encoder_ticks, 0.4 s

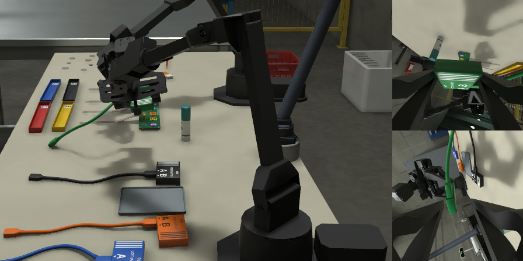R joints 28 34 90 84 83 164, 384 -69 145, -42 89 -16, -20 -26 -94, 42. L joints 42 16 100 63 50 -81, 340 37 150, -13 -80 -59, 98 -1 -20, 55. Camera 191 1397 618, 1 -93 -37, -100 -2 1
2368,2433,3074,3004,2989,3909,42,2521,2227,3188,2770,2612,1126,55

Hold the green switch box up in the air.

2371,2434,3080,3018,2977,3913,42,2520,2226,3189,2771,2612,1126,45
